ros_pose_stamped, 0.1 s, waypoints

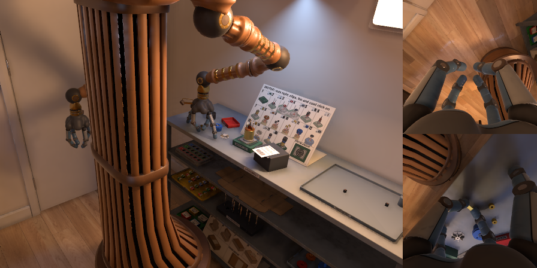R 410 145 818, 0 -1 -100, 100 -2 0, 11, tips 0 -15 178, 116 0 177, 0 16 178, -116 0 177. L -115 559 702, 0 0 -100, 99 17 0, 30, tips 0 25 179, 24 0 179, 0 -25 179, -25 0 179. Base. Camera -652 -1023 1589, 60 66 -45, 76 -65 5
right_pose: {position: {x: 0.4103, y: 0.1447, z: 0.8179}, orientation: {x: 0.713, y: 0.701, z: -0.004, w: 0.001}}
right_gripper: {position: 0.0110}
right_thumb: {thumb_x: 0.0000, thumb_y: -0.0150, thumb_z: 0.1783}
right_index: {index_x: 0.1157, index_y: 0.0004, index_z: 0.1773}
right_middle: {middle_x: -0.0001, middle_y: 0.0156, middle_z: 0.1780}
right_ring: {ring_x: -0.1159, ring_y: 0.0002, ring_z: 0.1767}
left_pose: {position: {x: -0.1147, y: 0.5585, z: 0.7018}, orientation: {x: -0.643, y: -0.766, z: 0.000, w: 0.001}}
left_gripper: {position: 0.0302}
left_thumb: {thumb_x: 0.0000, thumb_y: 0.0250, thumb_z: 0.1786}
left_index: {index_x: 0.0245, index_y: 0.0000, index_z: 0.1789}
left_middle: {middle_x: 0.0000, middle_y: -0.0248, middle_z: 0.1790}
left_ring: {ring_x: -0.0248, ring_y: 0.0000, ring_z: 0.1790}
base: {forward: 0.0000, left: 0.0000, turn_left: 0.000}

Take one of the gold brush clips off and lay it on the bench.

right_pose: {position: {x: 0.4104, y: 0.1450, z: 0.8178}, orientation: {x: 0.713, y: 0.702, z: -0.002, w: 0.001}}
right_gripper: {position: 0.0000}
right_thumb: {thumb_x: 0.0000, thumb_y: -0.0050, thumb_z: 0.1733}
right_index: {index_x: 0.1153, index_y: 0.0004, index_z: 0.1774}
right_middle: {middle_x: -0.0001, middle_y: 0.0006, middle_z: 0.1700}
right_ring: {ring_x: -0.1156, ring_y: 0.0002, ring_z: 0.1769}
left_pose: {position: {x: -0.1148, y: 0.5581, z: 0.7021}, orientation: {x: -0.643, y: -0.766, z: 0.000, w: 0.000}}
left_gripper: {position: 0.0295}
left_thumb: {thumb_x: 0.0000, thumb_y: 0.0245, thumb_z: 0.1794}
left_index: {index_x: 0.0245, index_y: 0.0000, index_z: 0.1792}
left_middle: {middle_x: 0.0000, middle_y: -0.0245, middle_z: 0.1792}
left_ring: {ring_x: -0.0244, ring_y: 0.0000, ring_z: 0.1792}
base: {forward: 0.0005, left: 0.0006, turn_left: 0.000}
